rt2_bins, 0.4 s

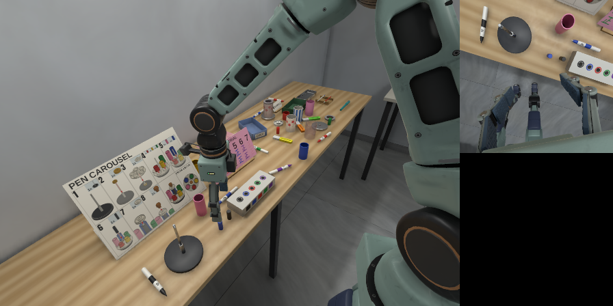R 443 -167 984, 3 -2 -100, 18 -98 2, 99. Base. Camera 230 242 1491, 31 -74 -60, -94 -32 -8

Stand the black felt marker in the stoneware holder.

0 140 146 117 121 122 186 184 128 128 128
